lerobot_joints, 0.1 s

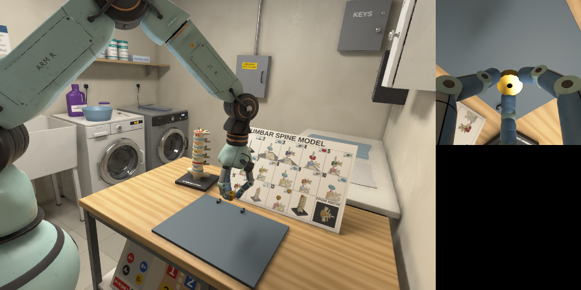R joints 45 34 96 3 48 -147, 363 -372 983, -3 0 -100, -17 98 1, 23, tips 0 -18 146, 18 10 146, -18 10 146. Torso joints 317. Base. Camera -220 -548 1314, 89 35 -30, 38 -92 6
{"j1.pos": 45.0, "j2.pos": 33.6, "j3.pos": 96.4, "j4.pos": 2.6, "j5.pos": 48.4, "j6.pos": -146.7, "grip.pos": 16, "thumb_x.pos": 0.0, "thumb_y.pos": -18.4, "thumb_z.pos": 146.3, "index_x.pos": 17.7, "index_y.pos": 10.2, "index_z.pos": 146.4, "middle_x.pos": -17.6, "middle_y.pos": 10.2, "middle_z.pos": 145.7, "t1.pos": 316.9, "forward.pos": 0.0, "left.pos": 0.0, "turn_left.pos": 0.0}

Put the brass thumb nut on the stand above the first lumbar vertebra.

{"j1.pos": 40.3, "j2.pos": 32.4, "j3.pos": 93.4, "j4.pos": 2.7, "j5.pos": 53.3, "j6.pos": -149.0, "grip.pos": 6, "thumb_x.pos": 0.0, "thumb_y.pos": -9.7, "thumb_z.pos": 142.4, "index_x.pos": 6.6, "index_y.pos": 3.4, "index_z.pos": 140.6, "middle_x.pos": -8.1, "middle_y.pos": 5.2, "middle_z.pos": 141.1, "t1.pos": 316.9, "forward.pos": 0.0, "left.pos": 0.0, "turn_left.pos": 0.0}
